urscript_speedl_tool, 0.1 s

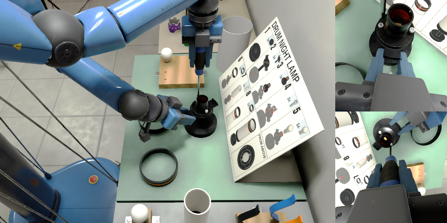R 63 492 562, 0 100 -2, -100 0 3, 29. L 29 673 513, 61 70 36, 50 1 -86, 28. Base. Camera 1554, -4 78 62, 100 5 0

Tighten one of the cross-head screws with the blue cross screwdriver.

speedl(in_tool([0.003, -0.003, -0.052, 0.02, 0.02, -2.16]), a=5) # right
rq_move(200) # right
speedl(in_tool([0.000, 0.000, 0.000, 0.00, 0.00, 0.00]), a=5) # left
rq_move(255) # left
set_base([0.000, 0.000, 0.00])
